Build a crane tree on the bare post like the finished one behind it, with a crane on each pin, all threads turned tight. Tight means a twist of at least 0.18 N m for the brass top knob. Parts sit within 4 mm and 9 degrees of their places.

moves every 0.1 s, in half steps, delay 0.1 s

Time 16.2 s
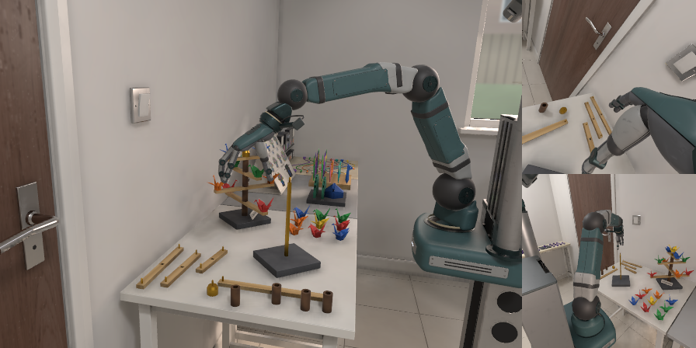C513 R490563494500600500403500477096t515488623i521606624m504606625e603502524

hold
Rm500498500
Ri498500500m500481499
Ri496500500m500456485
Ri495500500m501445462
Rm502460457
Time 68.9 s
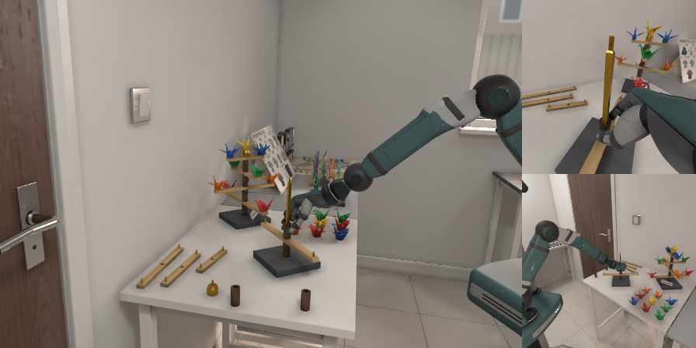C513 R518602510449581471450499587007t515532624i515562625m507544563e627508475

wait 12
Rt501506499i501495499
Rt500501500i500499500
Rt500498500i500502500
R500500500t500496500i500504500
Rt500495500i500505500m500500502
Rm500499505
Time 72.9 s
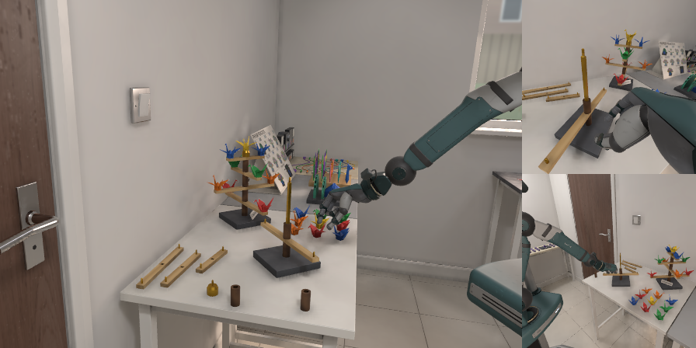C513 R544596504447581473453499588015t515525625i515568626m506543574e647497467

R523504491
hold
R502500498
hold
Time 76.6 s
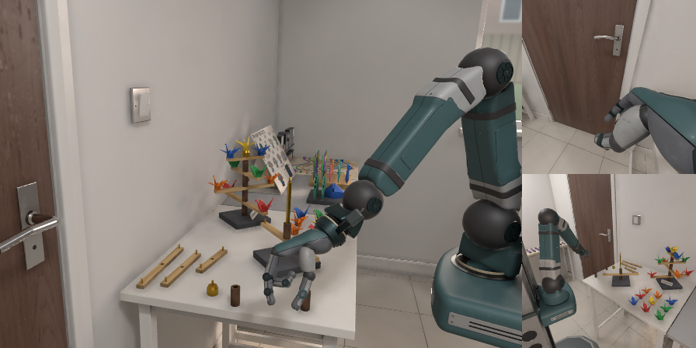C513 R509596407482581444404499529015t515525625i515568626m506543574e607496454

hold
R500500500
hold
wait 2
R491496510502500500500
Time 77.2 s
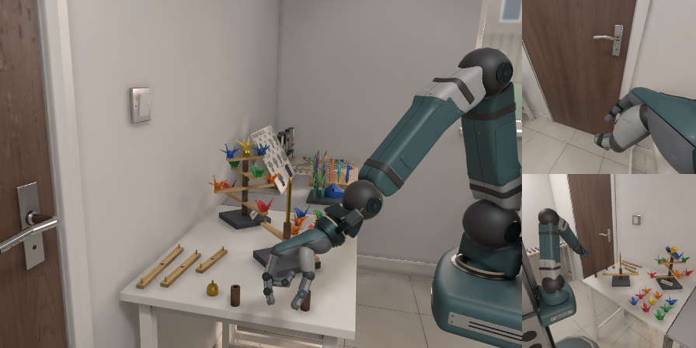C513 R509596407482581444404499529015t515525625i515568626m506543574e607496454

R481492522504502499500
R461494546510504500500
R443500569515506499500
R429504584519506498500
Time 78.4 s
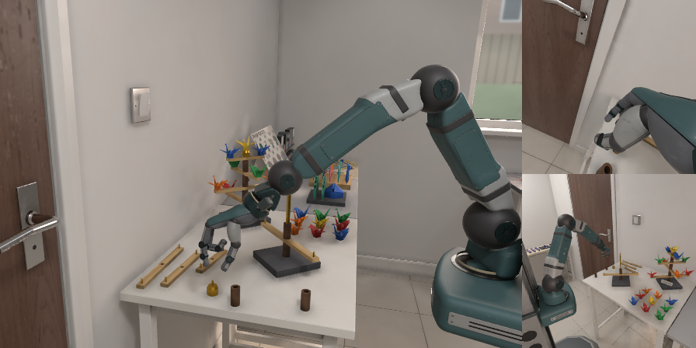C513 R475599448484594470406495534016t515525625i515568626m506543574e584506461

R420514599518498494500
R420514599516496493500
R420514599516494493500
R419514596516494493500
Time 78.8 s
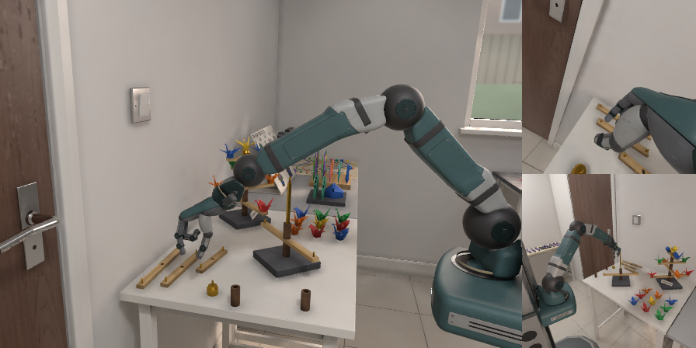C513 R456603470491598484405496531016t515525625i515568626m506543574e570517467

R421518595516494493500
R427524588514492493500
R438530576512494494500
R455532553509496498500
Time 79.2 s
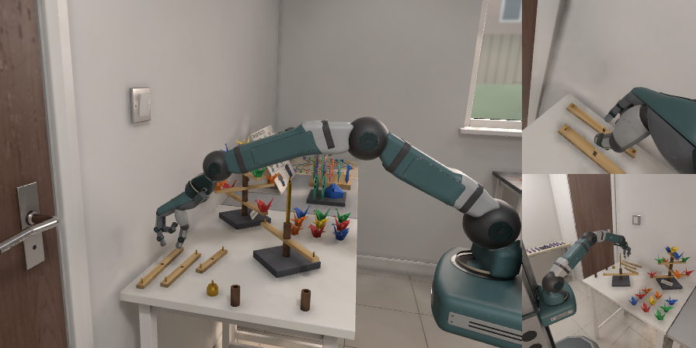C513 R440607490498600494403499525016t515525625i515568626m506543574e555537475

R474530533504498499500
R489518514502498500500
hold
hold
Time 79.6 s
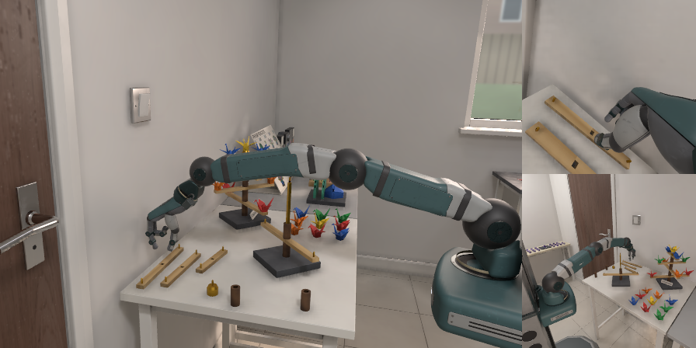C513 R434613498500600498403501523016t515525625i515568626m506543574e549553479

hold
hold
hold
R500508500
R498520502
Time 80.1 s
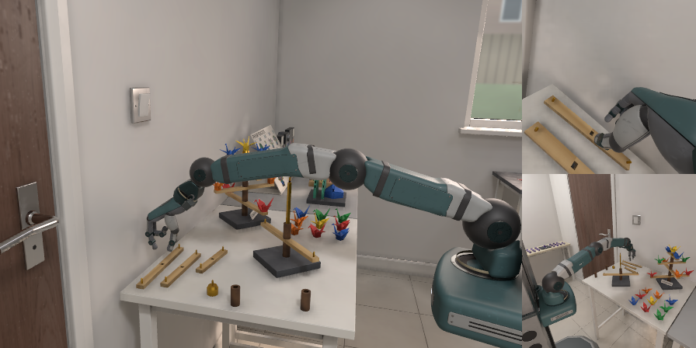C513 R434613498500600498403500523016t515525625i515568626m506543574e549553479

R498530502
R498532500
R500534500
R500534500
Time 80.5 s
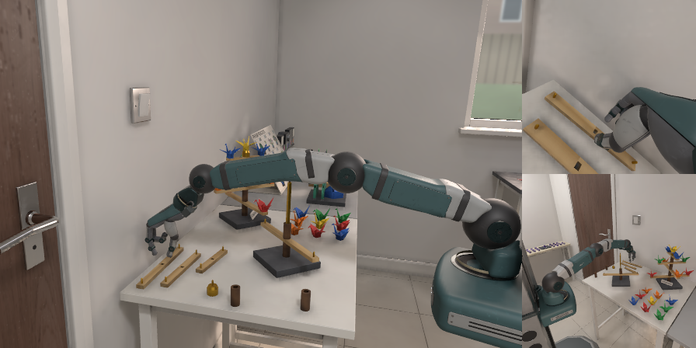C513 R433618498500600498403500523016t515525625i515568626m506543574e548555479

R500532500
R500526500
R500516500
hold
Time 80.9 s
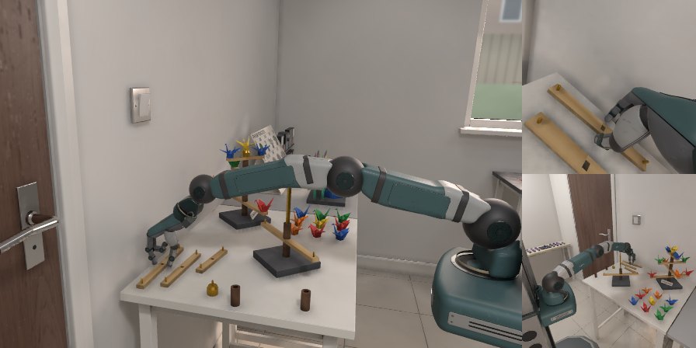C513 R433624498500600498403500523016t515525625i515568626m506543574e548557479

hold
R500502498t500506500i500494500
R500500498
Ri500494500
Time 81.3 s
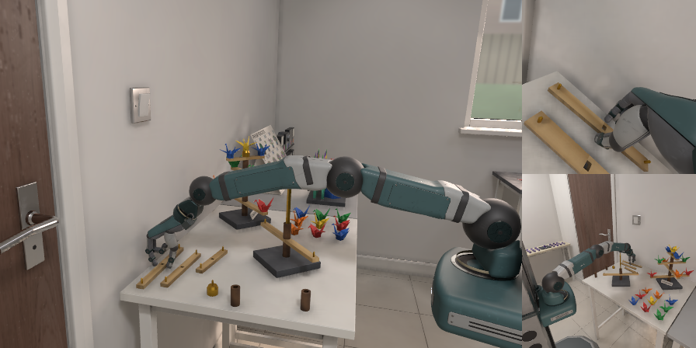C513 R433625498499600498403500523012t516528625i515566626m506543574e548558479

Rt500505500i501493500
Rt499500500i500495500
Rt500504499i501495498m500500499
Rt500507498i501493497m500500497
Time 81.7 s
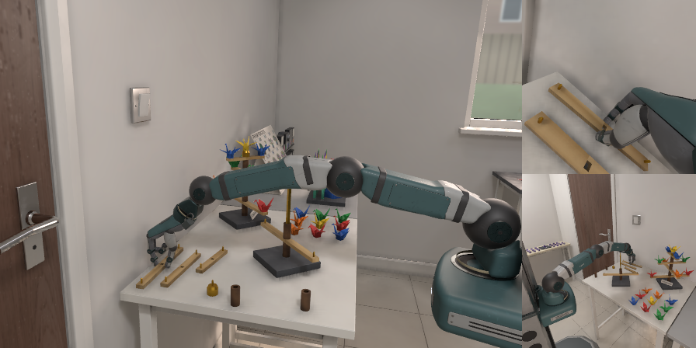C513 R433625498499600498403500523008t515530625i515562627m506543574e548557479

R500502500
Rt501509498i501492498m500500497
R500498500m500500497
R500484500m500500497
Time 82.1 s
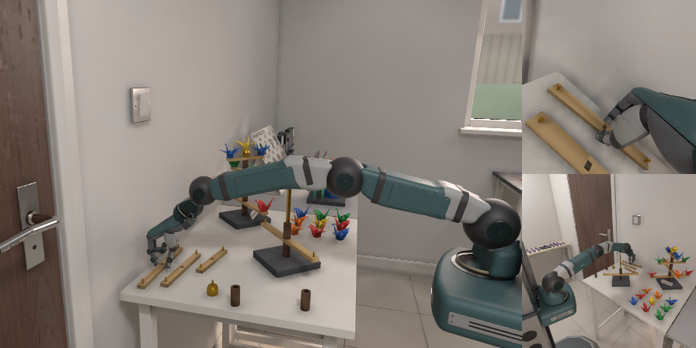C513 R433625498500600498403500523007t515531625i516561625m506543571e548558479

R502466502
R504446501m500500497
R510440500
R524450495
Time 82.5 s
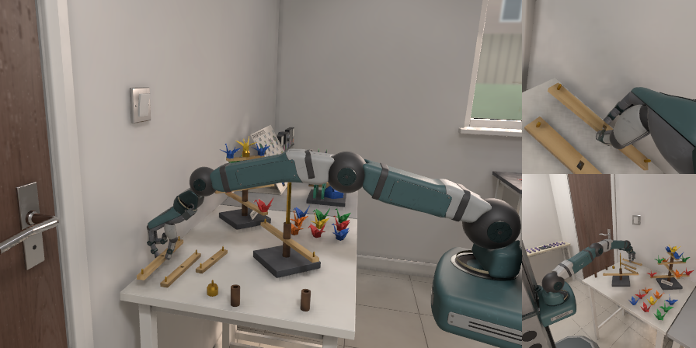C513 R433617498499600498403500523006t515531625i516562626m506544567e549554479

R538468494m500501498
R543488493
R536506494
R524514495
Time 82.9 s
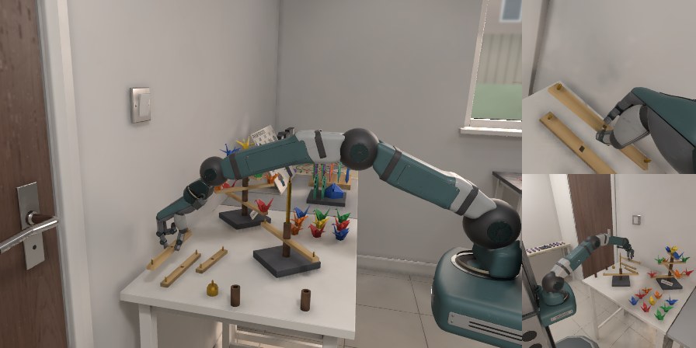C513 R441612497499600498403500523007t515531625i516562626m506545565e554540478

R511512496
R502508500
R498508502
R502506500
